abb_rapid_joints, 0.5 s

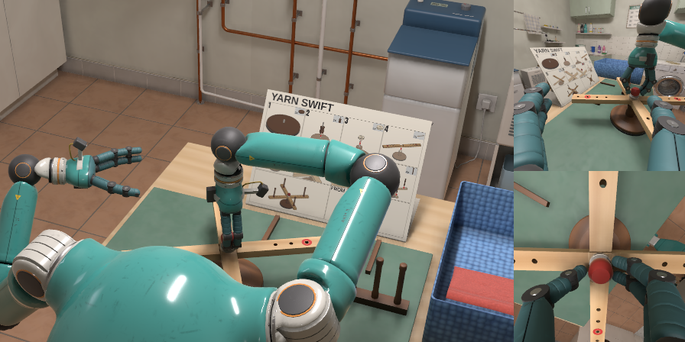R joints 125 40 -77 106 -73 87 61, 393 28 149, -1 0 -100, -84 -54 0, 33, tips 0 -25 145, 12 25 146, -12 25 146. L joints 28 37 40 121 -68 81 -126, 428 267 231, 43 -90 -7, -90 -43 0, 126, tips 0 75 145, 12 -74 147, -12 -74 147. Torso joints 415. Base. Camera -822 -457 1225, 78 27 -57, 34 -94 2
T_ROB_R: MoveAbsJ [124.9,39.6,-77.1,105.9,-73.3,87.4,60.7], vmax, fine, tool0;
T_ROB_R: g_MoveTo 33.0;
T_ROB_R: Set_thumb [0.0,-25.5,145.0];
T_ROB_R: Set_index [11.5,24.6,146.4];
T_ROB_R: Set_middle [-11.5,24.7,146.4];
T_ROB_L: MoveAbsJ [28.5,37.5,39.8,120.7,-68.0,81.1,-125.6], vmax, fine, tool0;
T_ROB_L: g_MoveTo 126.1;
T_ROB_L: Set_thumb [0.0,75.2,145.4];
T_ROB_L: Set_index [11.5,-74.1,146.5];
T_ROB_L: Set_middle [-11.5,-74.1,146.5];
Set_torso [414.8];
Set_base [0.0,0.0,0.0];

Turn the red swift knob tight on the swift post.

T_ROB_R: MoveAbsJ [120.7,38.4,-71.9,106.1,-76.2,91.7,-0.6], vmax, fine, tool0;
T_ROB_R: g_MoveTo 32.9;
T_ROB_R: Set_thumb [0.0,-25.6,144.9];
T_ROB_R: Set_index [11.5,24.7,146.3];
T_ROB_R: Set_middle [-11.5,24.9,146.3];
T_ROB_L: MoveAbsJ [28.4,37.4,39.7,120.6,-68.1,81.1,-125.7], vmax, fine, tool0;
